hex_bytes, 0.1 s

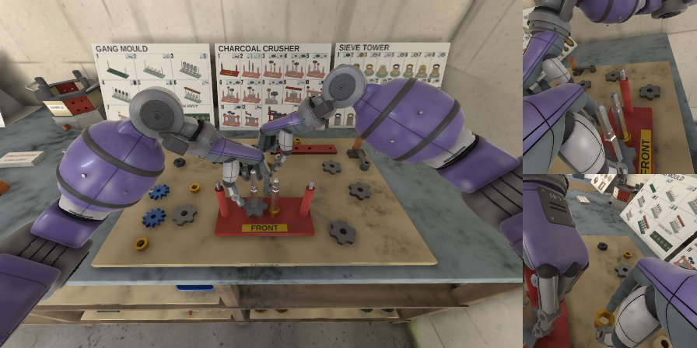R 19 304 339, -19 94 -28, -81 1 59, 10, tips 15 30 124, 15 65 125, 7 44 63, -10 42 56. L -17 306 245, 20 94 -29, -87 3 -50, 29, tips 15 -17 124, 15 -78 126, 6 -45 62, -11 -43 56. Base. Head 0 45. Camera 406, 0 71 71, 100 0 0

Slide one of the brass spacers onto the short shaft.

8667B37B87EF806841FFF8008008008008008008008008008008008008647FE6EA8117FD7D8C158067DA80080682480080080683380680D826800800800800800
